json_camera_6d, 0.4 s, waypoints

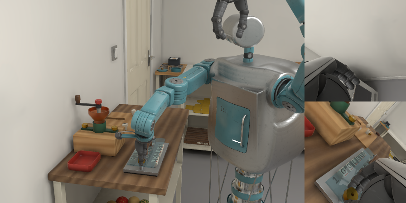R -40 223 1169, -1 95 30, 5 -30 95, 18, tips 15 30 124, 24 64 125, 6 62 125. L 194 -171 762, -1 95 30, 88 -13 45, 45, tips 15 -17 124, 21 -77 125, 4 -77 125. Base. Camera 1471, 1 -95 -30
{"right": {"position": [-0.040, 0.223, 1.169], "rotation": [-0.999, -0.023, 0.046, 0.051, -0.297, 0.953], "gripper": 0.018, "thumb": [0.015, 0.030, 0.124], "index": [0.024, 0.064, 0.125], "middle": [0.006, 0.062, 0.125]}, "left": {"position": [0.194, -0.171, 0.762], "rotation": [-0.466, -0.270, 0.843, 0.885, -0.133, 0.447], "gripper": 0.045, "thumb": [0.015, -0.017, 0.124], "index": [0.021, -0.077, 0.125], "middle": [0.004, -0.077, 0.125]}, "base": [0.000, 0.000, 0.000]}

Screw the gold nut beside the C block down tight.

{"right": {"position": [-0.041, 0.223, 1.169], "rotation": [-0.998, -0.022, 0.050, 0.055, -0.297, 0.953], "gripper": 0.025, "thumb": [0.015, 0.026, 0.124], "index": [0.023, 0.067, 0.125], "middle": [0.006, 0.065, 0.125]}, "left": {"position": [0.194, -0.171, 0.762], "rotation": [-0.466, -0.270, 0.842, 0.884, -0.133, 0.447], "gripper": 0.045, "thumb": [0.015, -0.017, 0.124], "index": [0.021, -0.076, 0.125], "middle": [0.004, -0.077, 0.125]}, "base": [0.000, 0.000, 0.000]}
